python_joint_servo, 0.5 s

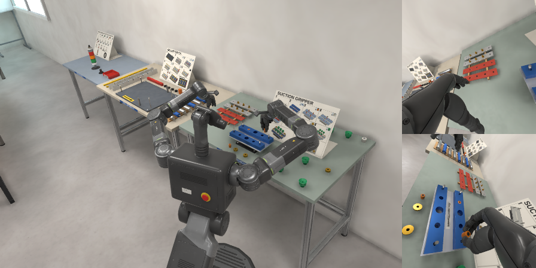R joints 117 38 -103 89 101 -54 10, 579 -116 998, -1 0 -100, 76 65 -1, 9, tips 15 33 124, 24 56 125, 7 57 125, -10 42 56, -22 42 51. L joints 103 44 -74 84 67 -84 43, 620 263 1044, 0 0 -100, -100 -9 0, 96, tips 15 12 123, 21 -106 124, 4 -106 125, -13 -107 122, -28 -104 102. Torso joints 221. Base. Camera -956 -631 2066, 70 44 -55, 47 -88 -11
right.servo_j([2.047, 0.664, -1.804, 1.547, 1.757, -0.945, 0.178])
right.gripper.move(0.009)
right.move_thumb(0.015, 0.033, 0.124)
right.move_index(0.024, 0.056, 0.125)
right.move_middle(0.007, 0.057, 0.125)
right.move_ring(-0.010, 0.042, 0.056)
right.move_little(-0.022, 0.042, 0.051)
left.servo_j([1.797, 0.775, -1.288, 1.471, 1.167, -1.469, 0.743])
left.gripper.move(0.096)
left.move_thumb(0.015, 0.012, 0.123)
left.move_index(0.021, -0.106, 0.124)
left.move_middle(0.004, -0.106, 0.125)
left.move_ring(-0.013, -0.107, 0.122)
left.move_little(-0.028, -0.104, 0.102)
torso.move(0.221)
base.move(0.000, 0.000, 0.000)

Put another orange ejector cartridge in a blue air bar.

right.servo_j([1.977, 0.534, -1.841, 1.416, 1.723, -0.852, 0.186])
right.gripper.move(0.000)
right.move_thumb(0.016, 0.042, 0.121)
right.move_index(0.023, 0.053, 0.124)
right.move_middle(0.006, 0.053, 0.123)
right.move_ring(-0.011, 0.042, 0.056)
right.move_little(-0.021, 0.042, 0.051)
left.servo_j([1.806, 0.776, -1.284, 1.474, 1.171, -1.476, 0.742])
torso.move(0.218)
